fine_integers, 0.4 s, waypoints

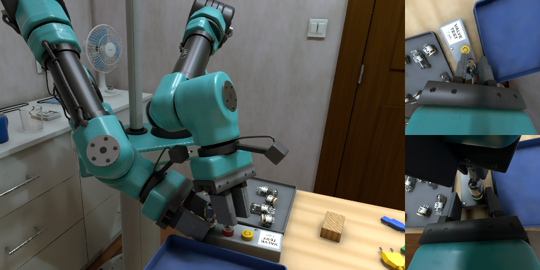R 745 -88 923, 64 65 -41, 72 -70 0, 49. L 791 -62 959, 35 11 -93, 28 -96 0, 23. Camera 1161 -317 1253, -84 43 -34, 45 89 4
74540,-8806,92315,-21508,-9091,-13957,4923,79063,-6174,95927,-30004,-4301,-5706,2256

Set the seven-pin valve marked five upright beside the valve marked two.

74539,-8813,92324,-21509,-9089,-13948,3930,78843,-5854,100183,-29909,-4546,-5693,2256
